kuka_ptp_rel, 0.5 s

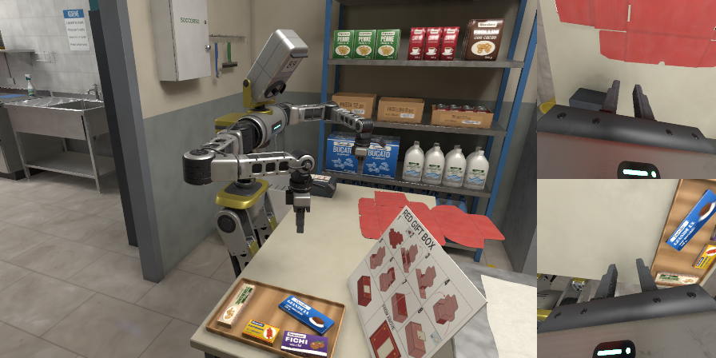R joints 92 89 -95 129 89 -88 20, 307 -351 179, 0 0 -100, 34 -94 0, 34. L joints 86 57 -89 108 87 -88 52, 422 246 165, 0 0 -100, 0 -100 0, 24. Torso joints 445. Base. Camera 543 -1261 700, -32 87 -36, 94 35 0

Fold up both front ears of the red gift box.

R: PTP_REL {A1 -5.99, A2 -23.13, A3 -1.19, A4 -9.65, A5 -4.89, A6 5.34, A7 17.17}
R: GRIP(21.1)
L: PTP_REL {A1 -9.84, A2 2.31, A3 -2.10, A4 -14.29, A5 -4.70, A6 11.57, A7 -9.54}
L: GRIP(0.0)
